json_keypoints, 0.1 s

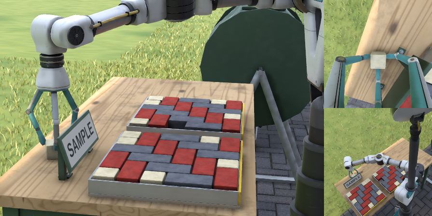R 733 44 38, 0 0 -100, -96 29 0, 51, tips 0 -32 198, 28 18 199, -26 15 198. Base. Camera 502 1377 518, -3 -96 -28, -100 3 2
{"arm": {"points": [733.1, 43.4, 157.6, 766.7, 33.6, 37.5, 699.1, 53.9, 37.7], "thumb": [0.0, -32.0, 198.3], "index": [28.3, 17.7, 199.0], "middle": [-25.6, 15.2, 198.4]}, "base": [0.0, 0.0, 0.000]}

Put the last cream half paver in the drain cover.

{"arm": {"points": [733.1, 43.2, 160.1, 759.7, 35.6, 40.1, 706.2, 51.7, 40.2], "thumb": [0.0, -8.6, 192.0], "index": [-1.9, -3.0, 188.3], "middle": [1.5, 0.2, 188.8]}}
